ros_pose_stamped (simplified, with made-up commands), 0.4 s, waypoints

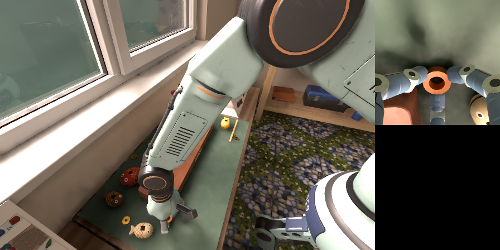R 450 173 24, -1 0 -100, 55 83 -1, 25, tips 0 -21 146, 17 10 146, -18 10 146. Base. Camera 291 363 592, 32 -71 -63, -92 -40 -1
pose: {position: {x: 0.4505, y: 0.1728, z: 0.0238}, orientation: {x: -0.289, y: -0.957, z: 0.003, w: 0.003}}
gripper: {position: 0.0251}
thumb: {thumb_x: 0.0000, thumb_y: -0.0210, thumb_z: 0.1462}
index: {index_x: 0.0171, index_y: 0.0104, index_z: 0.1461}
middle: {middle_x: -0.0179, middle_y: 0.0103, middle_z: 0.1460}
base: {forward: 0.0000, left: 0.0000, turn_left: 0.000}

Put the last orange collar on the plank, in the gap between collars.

pose: {position: {x: 0.4378, y: 0.1524, z: 0.0909}, orientation: {x: -0.289, y: -0.957, z: 0.003, w: 0.003}}
gripper: {position: 0.0101}
thumb: {thumb_x: 0.0000, thumb_y: -0.0113, thumb_z: 0.1421}
index: {index_x: 0.0049, index_y: 0.0030, index_z: 0.1402}
middle: {middle_x: -0.0059, middle_y: 0.0033, middle_z: 0.1400}
